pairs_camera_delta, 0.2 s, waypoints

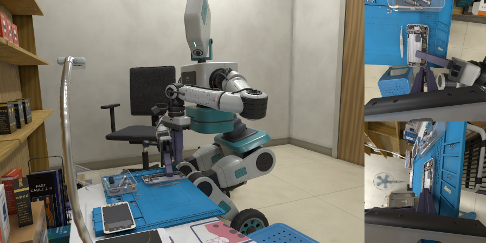R -49 197 1041, 15 48 -86, -2 88 48, 0. L -16 141 1071, 3 99 16, -53 -12 84, 9. Camera 373, -3 -99 -16

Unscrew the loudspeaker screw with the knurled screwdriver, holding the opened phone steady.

R: position x=+0 y=+2 z=+0 rotation rx=+0.4 ry=+0.1 rz=-0.1 | L: position x=+0 y=+2 z=+0 grip=-9
